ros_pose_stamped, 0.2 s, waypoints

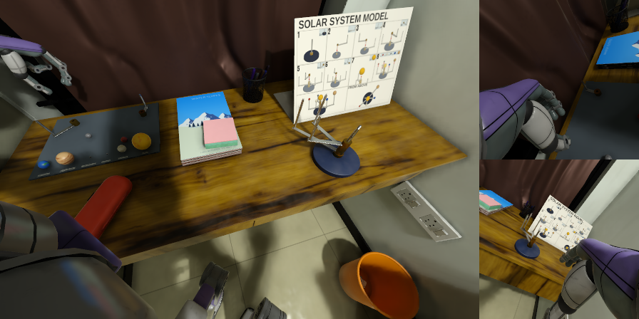R 399 -337 200, 21 15 -97, 79 56 26, 96, tips 15 -12 123, 21 106 124, 4 106 125, -13 107 122. L 301 689 163, 0 0 -100, -99 -11 0, 34, tips 15 -22 124, 24 -71 125, 7 -71 125, -10 -40 66. Base. Head 30 55. Camera 182 36 417, 50 29 -82, 50 -87 0
right_pose: {position: {x: 0.3993, y: -0.3366, z: 0.2005}, orientation: {x: 0.457, y: 0.880, z: 0.117, w: 0.061}}
right_gripper: {position: 0.0960}
right_thumb: {thumb_x: 0.0149, thumb_y: -0.0120, thumb_z: 0.1231}
right_index: {index_x: 0.0211, index_y: 0.1056, index_z: 0.1242}
right_middle: {middle_x: 0.0039, middle_y: 0.1063, middle_z: 0.1253}
right_ring: {ring_x: -0.0125, ring_y: 0.1067, ring_z: 0.1216}
left_pose: {position: {x: 0.3009, y: 0.6895, z: 0.1632}, orientation: {x: 0.744, y: -0.668, z: 0.001, w: 0.000}}
left_gripper: {position: 0.0339}
left_thumb: {thumb_x: 0.0146, thumb_y: -0.0224, thumb_z: 0.1240}
left_index: {index_x: 0.0236, index_y: -0.0710, index_z: 0.1253}
left_middle: {middle_x: 0.0068, middle_y: -0.0715, middle_z: 0.1252}
left_ring: {ring_x: -0.0100, ring_y: -0.0404, ring_z: 0.0661}
base: {forward: 0.0000, left: 0.0000, turn_left: 0.000}
head: {pan: 0.524, tilt: 0.959}

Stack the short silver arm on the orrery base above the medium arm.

right_pose: {position: {x: 0.3995, y: -0.3366, z: 0.2004}, orientation: {x: 0.457, y: 0.880, z: 0.116, w: 0.061}}
left_pose: {position: {x: 0.2841, y: 0.7369, z: 0.1363}, orientation: {x: 0.761, y: -0.649, z: -0.002, w: 0.000}}
left_gripper: {position: 0.0341}
left_thumb: {thumb_x: 0.0145, thumb_y: -0.0224, thumb_z: 0.1240}
left_index: {index_x: 0.0236, index_y: -0.0712, index_z: 0.1254}
left_middle: {middle_x: 0.0067, middle_y: -0.0721, middle_z: 0.1252}
left_ring: {ring_x: -0.0100, ring_y: -0.0405, ring_z: 0.0659}
base: {forward: 0.0000, left: -0.0001, turn_left: 0.000}
